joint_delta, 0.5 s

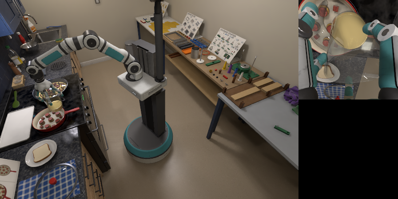R joints 21 36 72 -3 67 -132, 670 -242 353, 5 -7 -100, -38 92 -8, 157, tips 0 -83 149, 48 -14 150, 50 71 147, -51 73 146, -49 -14 150. Torso joints 751. Base. Camera 656 949 1125, -44 -57 -70, -75 66 -7

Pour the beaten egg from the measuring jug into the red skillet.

R476577380380455537485t500530504i490501499m488480505r512480506l512501499 B500500500
